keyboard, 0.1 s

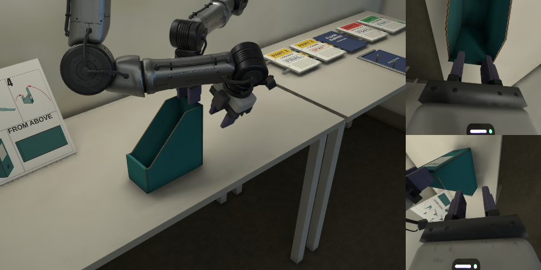R 49 538 890, -27 91 32, 59 42 -69, 35. L -37 563 1033, 0 100 0, -65 0 76, 35. Base. Camera 781, 0 56 83, 100 0 0

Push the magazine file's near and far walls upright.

-
